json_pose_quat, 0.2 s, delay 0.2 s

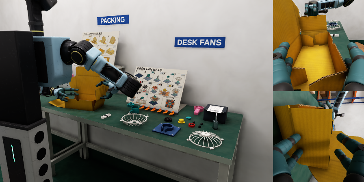R 431 -121 127, -2 95 -32, -1 32 95, 70, tips 19 -43 130, 19 43 129, -19 43 129, -19 -43 130. L 399 98 86, 3 -100 -8, -100 -2 -9, 112, tips 19 66 131, 19 -66 131, -19 -65 131, -19 66 131. Base. Camera -736 -784 455, 92 32 -24, 33 -94 0
{"right": {"position": [0.431, -0.121, 0.127], "rotation": [0.006, 0.009, -0.813, -0.582], "gripper": 0.070, "thumb": [0.019, -0.043, 0.130], "index": [0.019, 0.043, 0.129], "middle": [-0.019, 0.043, 0.129], "ring": [-0.019, -0.043, 0.130]}, "left": {"position": [0.399, 0.098, 0.086], "rotation": [0.451, 0.504, -0.536, 0.505], "gripper": 0.112, "thumb": [0.019, 0.066, 0.131], "index": [0.019, -0.066, 0.131], "middle": [-0.019, -0.065, 0.131], "ring": [-0.019, 0.066, 0.131]}, "base": [0.000, 0.000, 0.000]}

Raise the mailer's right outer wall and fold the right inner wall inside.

{"right": {"position": [0.430, -0.099, 0.120], "rotation": [0.008, 0.008, -0.799, -0.601], "gripper": 0.054, "thumb": [0.019, -0.036, 0.129], "index": [0.019, 0.031, 0.128], "middle": [-0.019, 0.032, 0.128], "ring": [-0.019, -0.031, 0.128]}, "left": {"position": [0.401, 0.100, 0.077], "rotation": [0.467, 0.519, -0.520, 0.492], "thumb": [0.019, 0.066, 0.132], "index": [0.019, -0.066, 0.130], "middle": [-0.019, -0.067, 0.131], "ring": [-0.019, 0.064, 0.132]}}
